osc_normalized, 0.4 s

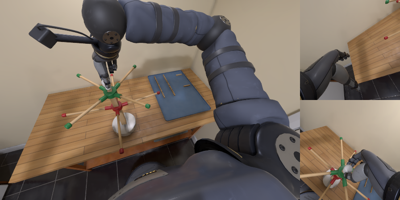R 447 -3 380, -6 13 -99, 99 10 -4, 24, tips 16 25 125, 21 65 126, 4 64 126, -10 40 66, -22 39 60. L 380 420 355, 0 0 -100, -100 0 0, 96, tips 15 12 123, 21 -106 124, 4 -106 125, -13 -107 122, -28 -104 102. Base. Camera 119 -31 627, 56 -26 -78, -42 -91 0

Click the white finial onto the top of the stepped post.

[0.002, 0.002, -0.055, 0.000, 0.000, 0.000, 0.81, 0.000, 0.000, 0.000, 0.000, 0.000, 0.000, 0.000, 0.000, 0.000, 0.000, 0.000, 0.000, 0.000, 0.000, 0.000, 0.000, 0.000, 0.000, 0.000, 0.000, 0.000, -1.00, 0.000, 0.000, 0.000, 0.000, 0.000, 0.000, 0.000, 0.000, 0.000, 0.000, 0.000, 0.000, 0.000, 0.000, 0.000, 0.000, 0.000, 0.000]
